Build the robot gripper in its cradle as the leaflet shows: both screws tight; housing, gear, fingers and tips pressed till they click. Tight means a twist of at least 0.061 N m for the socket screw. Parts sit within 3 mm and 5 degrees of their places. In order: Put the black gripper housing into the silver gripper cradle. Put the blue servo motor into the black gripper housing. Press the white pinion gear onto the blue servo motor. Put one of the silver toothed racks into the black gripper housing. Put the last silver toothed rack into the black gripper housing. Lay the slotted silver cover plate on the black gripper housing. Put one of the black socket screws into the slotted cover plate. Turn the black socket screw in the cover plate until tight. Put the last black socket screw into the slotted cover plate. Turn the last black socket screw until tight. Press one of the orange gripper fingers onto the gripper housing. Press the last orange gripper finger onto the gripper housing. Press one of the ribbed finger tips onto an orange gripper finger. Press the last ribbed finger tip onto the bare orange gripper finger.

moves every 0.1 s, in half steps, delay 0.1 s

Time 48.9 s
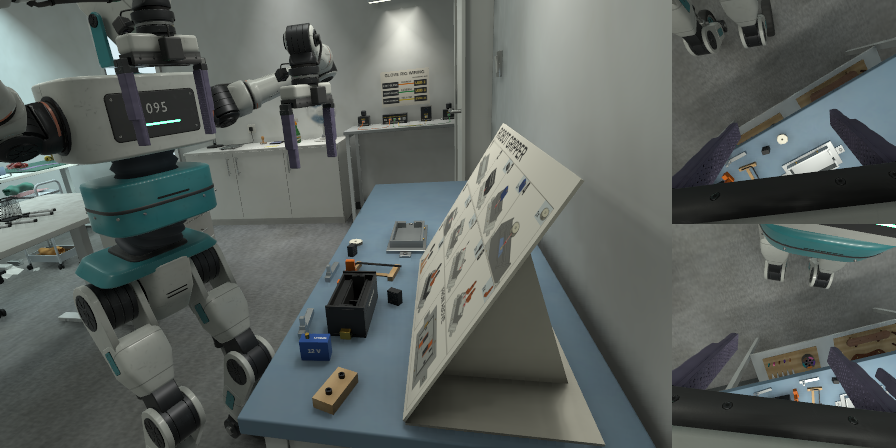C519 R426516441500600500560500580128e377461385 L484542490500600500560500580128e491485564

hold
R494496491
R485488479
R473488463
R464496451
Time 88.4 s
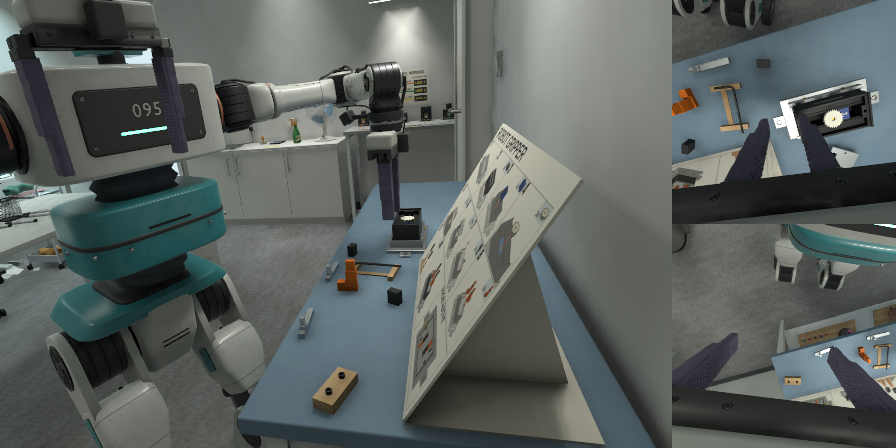C519 R435516372500600500563500578128e381466322 L522567449500600500540500592041e508501522

L446500412498552500500
L446500412498552500500
L443500411498554500500e527484409
L443500411498554500500
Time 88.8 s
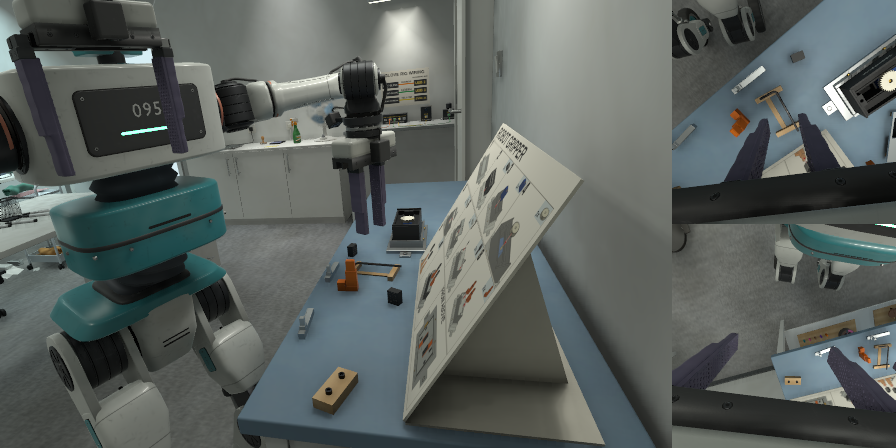C519 R435516372500600500563500578128e382465322 L509567429500600500572499569041e516499504

L446500412500552500500
L446502412500552502500
L445504410499550502500
L445506410498548500500e495498402
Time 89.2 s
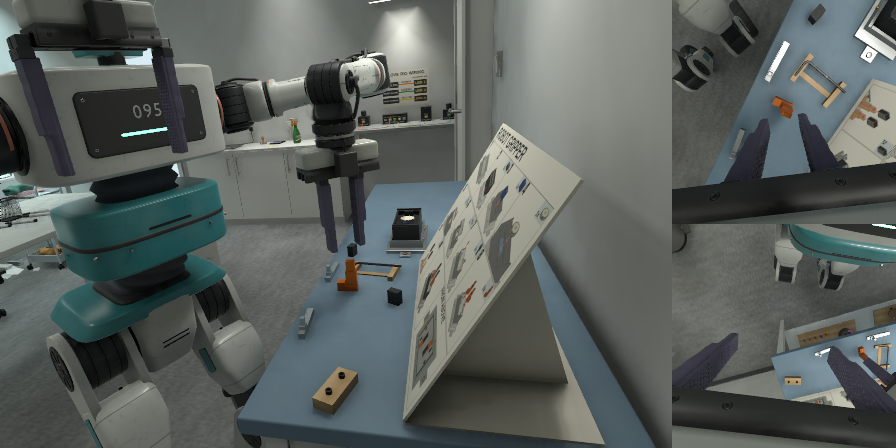C519 R435516372500600500563500578128e382466322 L497567410500600501594499534041e519496481

L446510412498546499500e486498400
L446520414498542500500e478504402
L450530422498536500500e477518415
L466534444498526500500e482522441
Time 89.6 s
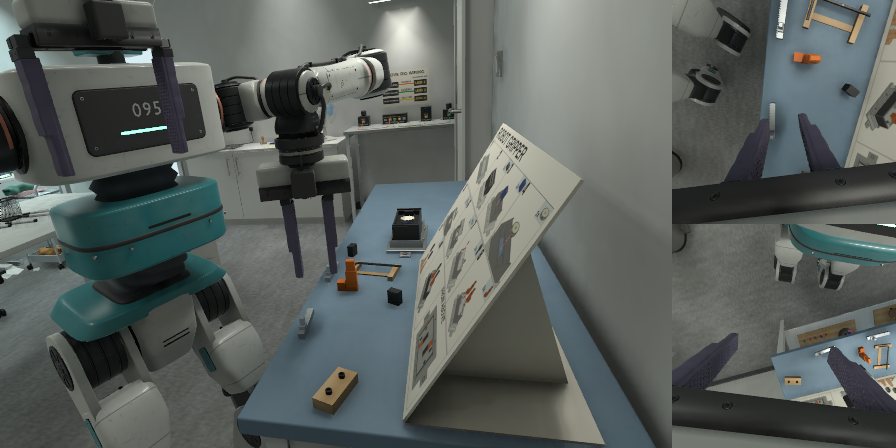C519 R435516372500600500563500578128e382466322 L484570390500600501600500500041e516497458

L482534469498516500500
L493522487
hold
hold
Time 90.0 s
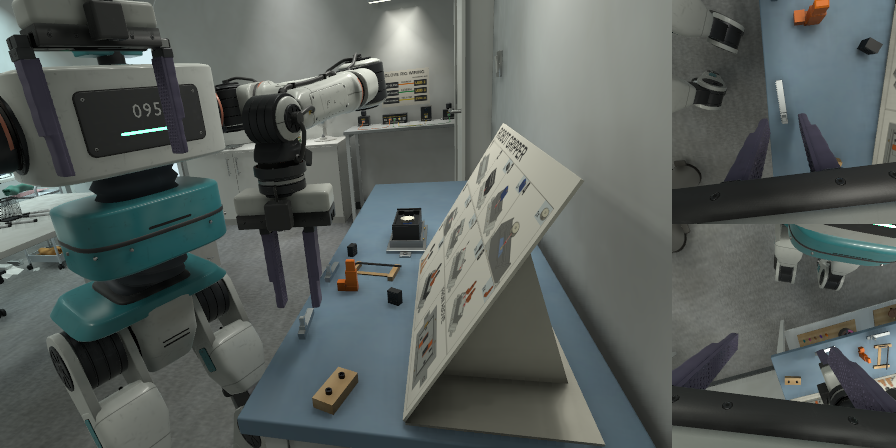C519 R435516372500600500563500578128e381466322 L479576382500600500599500486041e513501448

hold
L502516500500502500485
L502530500
L500540500
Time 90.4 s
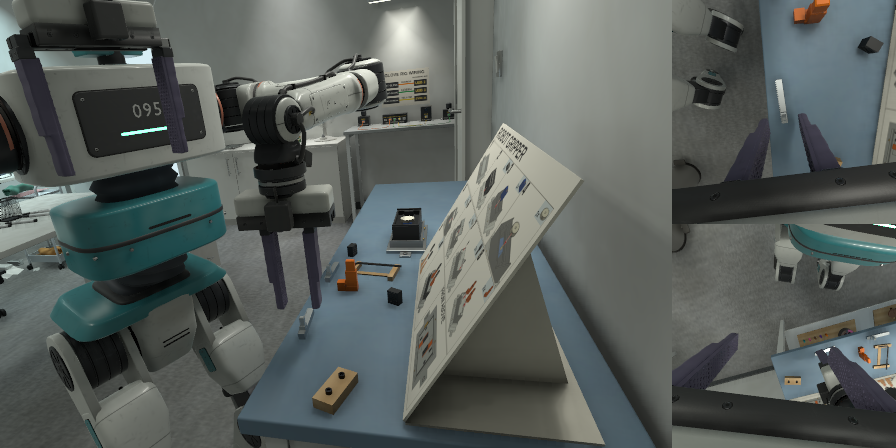C519 R435516372500600500563500578128e381466322 L479578382500600500599500485041e513502448

L500540500
L500528500
L500512500
L500504500
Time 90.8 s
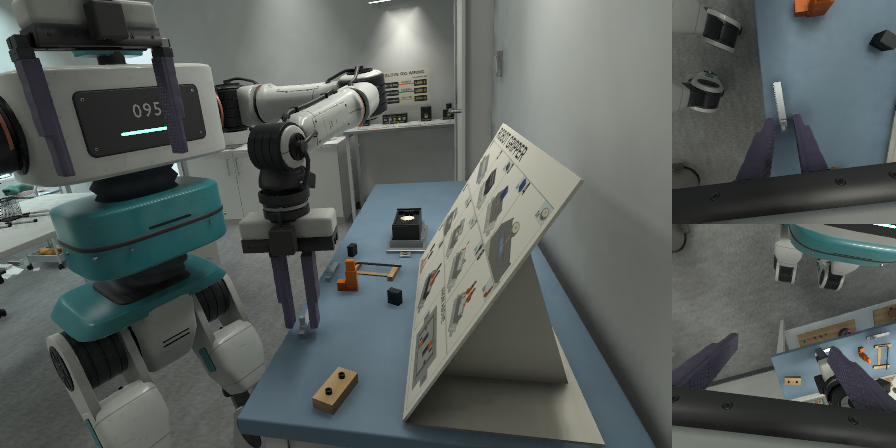C519 R435516372500600500563500578128e381466322 L479585382500600500599500485026e513506448

hold
hold
L500500500500500500474
hold
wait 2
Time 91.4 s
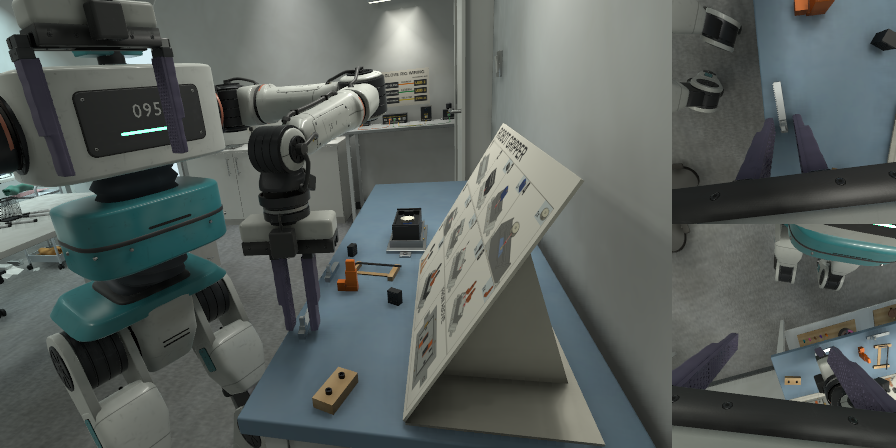C519 R435516372500600500563500578128e381466322 L479586382500600500599500485026e513506448

hold
hold
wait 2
L500484502500494500500
L503464505500486500500
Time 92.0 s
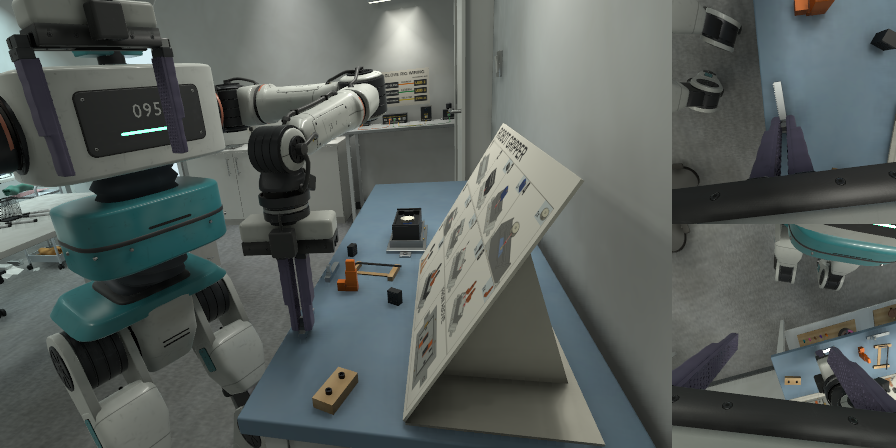C519 R435516372500600500563500578128e381466322 L479585382500600500599500486008e513506448

L511442522500468500500e511466528
L522428542500450500500e516454548
L533438560500440500500
L538456571502436500500
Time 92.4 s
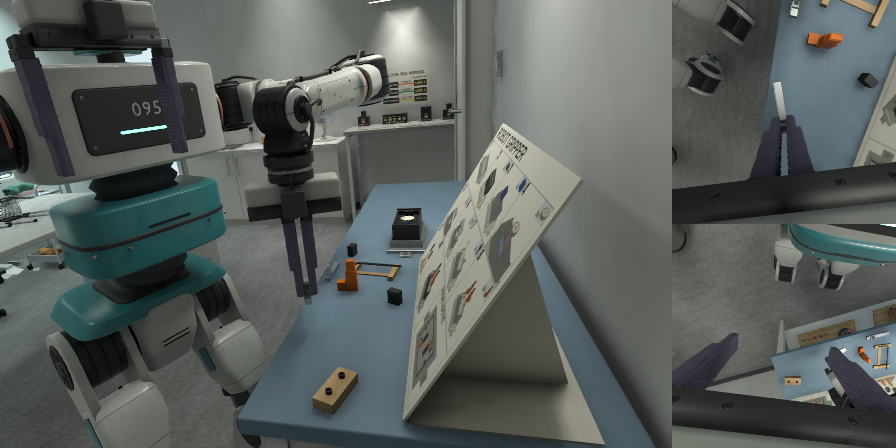C519 R435516372500600500563500578128e381465322 L483572388500600499599500514008e515499454

L538472571502434501500
L538482571502434501500
L537490569500434500500
L537494567500434500500e500490578
